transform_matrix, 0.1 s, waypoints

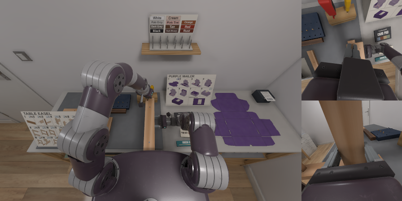R 427 -10 102, 3 100 -1, 100 -3 0, 70. L 510 7 312, 36 -16 -92, -38 -93 1, 6. Base. Head -1 53. Camera 18 -2 922, 60 -1 -80, -2 -100 0
right matrix: 0.004 1.000 0.028 0.427 0.005 -0.028 1.000 -0.010 1.000 -0.004 -0.005 0.102; gripper: 0.070
left matrix: 0.851 -0.380 0.364 0.510 -0.344 -0.925 -0.160 0.007 0.397 0.011 -0.918 0.312; gripper: 0.006
base: 0.000 0.000 0.000
head: -0.022 0.925

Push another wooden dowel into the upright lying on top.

right matrix: 0.005 1.000 0.026 0.428 0.002 -0.026 1.000 -0.009 1.000 -0.005 -0.002 0.105; gripper: 0.060
left matrix: 0.853 -0.380 0.358 0.508 -0.348 -0.925 -0.155 0.007 0.390 0.008 -0.921 0.307; gripper: 0.000
base: 0.000 -0.001 0.000
head: -0.014 0.923
